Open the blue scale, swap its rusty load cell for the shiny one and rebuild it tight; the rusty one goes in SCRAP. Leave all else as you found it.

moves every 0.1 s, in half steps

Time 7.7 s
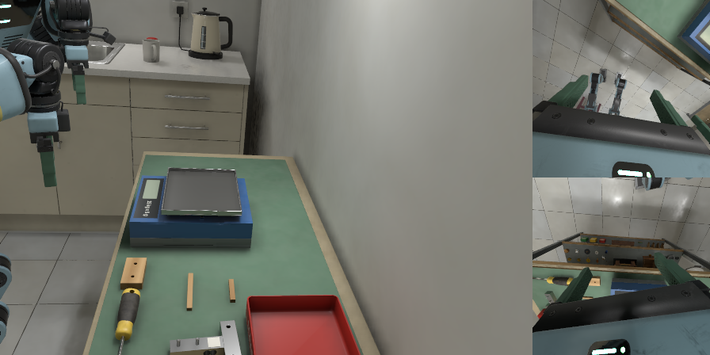C526 R401605450500600500459500591110e369569383 L388590530500600500542500409110e347562589

hold
R500496500 L500494500
R498484500e490474500 L498482500e507502496
R498468498e482450500 L498468498e511496495
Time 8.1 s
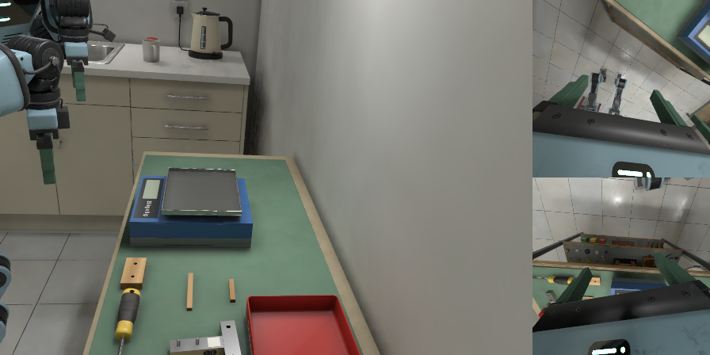C526 R401602450500600500459500591110e369567383 L388587530499600500542500409110e347562588

R498454500e480436501 L498456498e508482492
R500446500e480434504 L500448500e504472489
R500450500500500500500e482440504 L500450500e502470489
R500458500e486446503 L500458500e500470492
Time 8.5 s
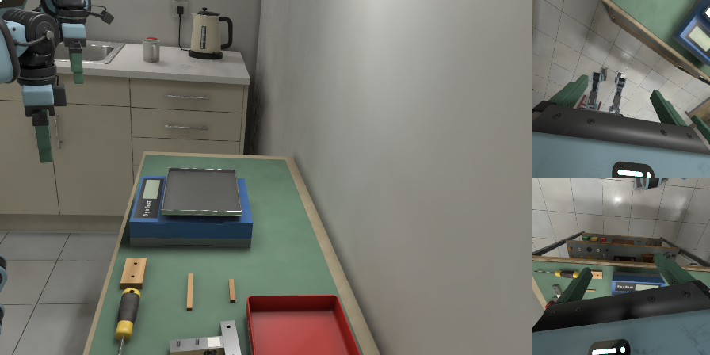C526 R401591450500600500459500591110e364553384 L388576529500600500542500409110e348557586

R502462500e490450502 L500462500502500498500e499468494
R502458500e490450502 L500458500e497464495
R500458500e490450502 L500458500500500500500e495460495
R500458502e490450502 L502458500e493458495
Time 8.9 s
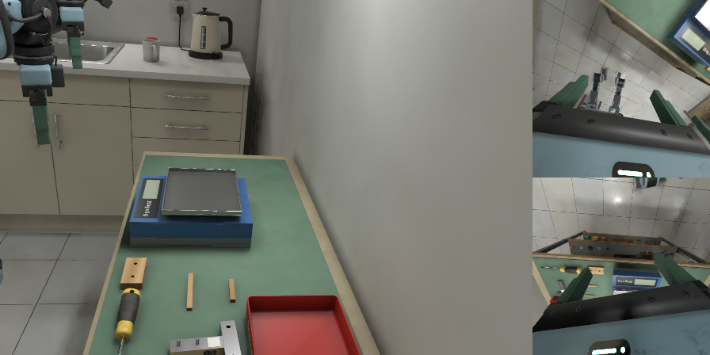C526 R401582450500600500459500591110e362542385 L388567530500600500542500409110e347549585

R500460502e491450504 L502460500e493458495
R500464500e490452502 L502464500e495462497
R500468500e494454501 L500470502e496466501
R502480502e496464501 L500482502e498476502
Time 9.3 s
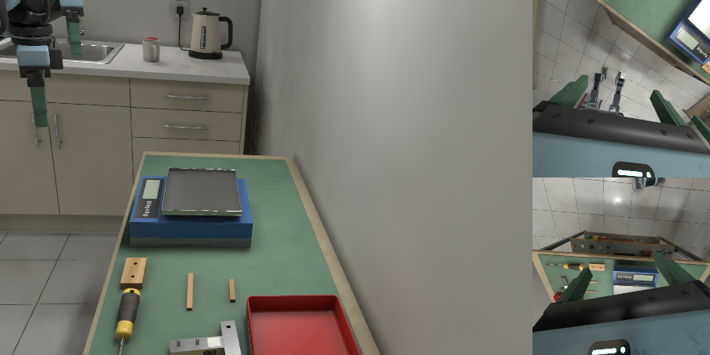C526 R401575450500600500459500591110e361532385 L388560530500600500542500409110e346540584

L502496502e500490502
L502502502498500502500
R500500500
L500496498500500500500
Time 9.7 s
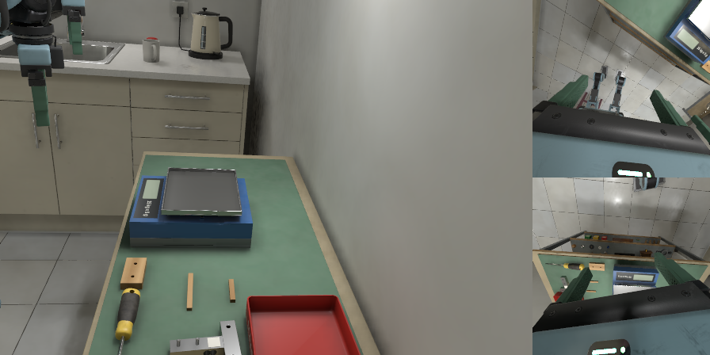C526 R401575450500600500459500591110e361530386 L388560530499600500542500409110e346539584

hold
B501499499
B504496497
L500500500 B510491493
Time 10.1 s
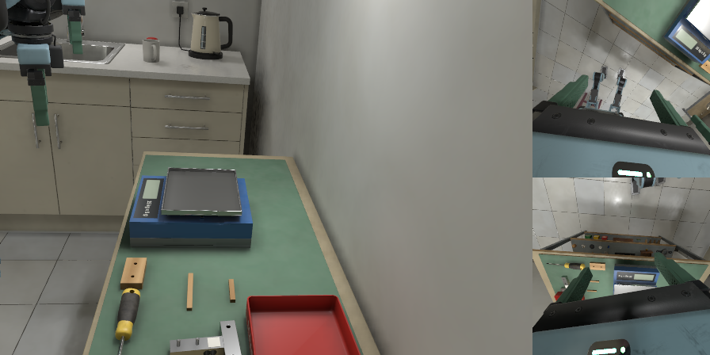C526 R402575449500600500460500591110e361530385 L389560529500600500542500409110e348539583

B516485488
B521480484
B526475480
L502500499 B530471477
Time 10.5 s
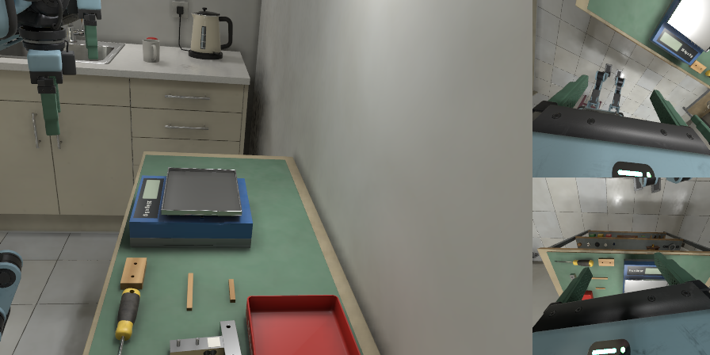C526 R412575439500600500464500593110e367530378 L404560519500600500537500407110e363539577

B533467475
B536465473
B538463471
B538462470
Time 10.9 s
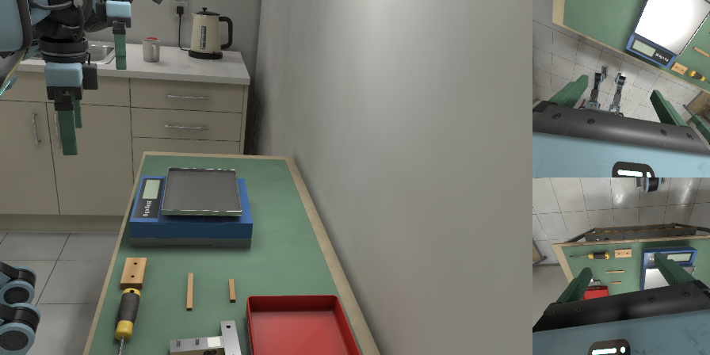C526 R428575420500600500472500596110e377530364 L426560501499600500529500404110e389539563

B537462470
B537463471
B535466473
B533468475
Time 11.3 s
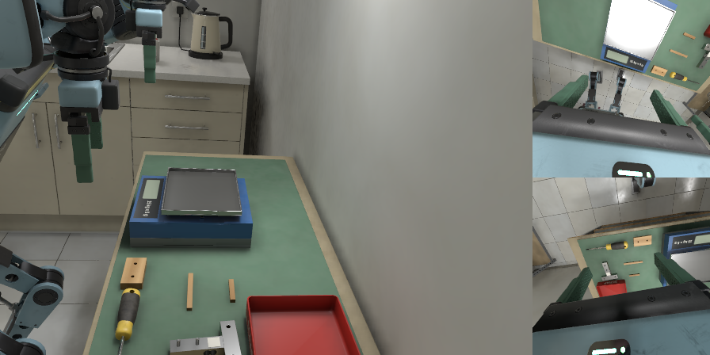C526 R442575400500600500481500598110e386530348 L447560481499600500521500402110e415539545

B530471477
B526475480
B521480484
B515486488
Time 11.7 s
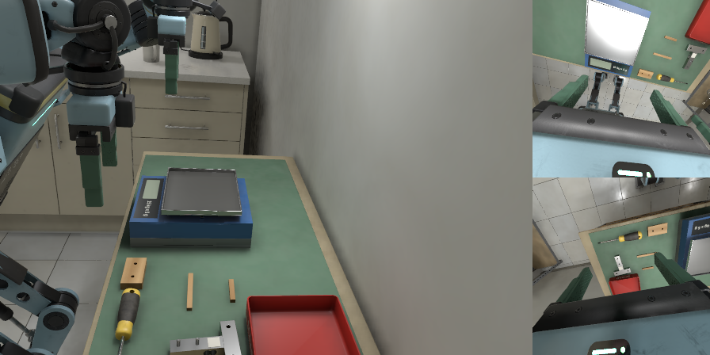C526 R450575386500600500486500599110e392530337 L460560466499600500515500401110e433539532

B509491492
R497498502 B504496497
hold
hold
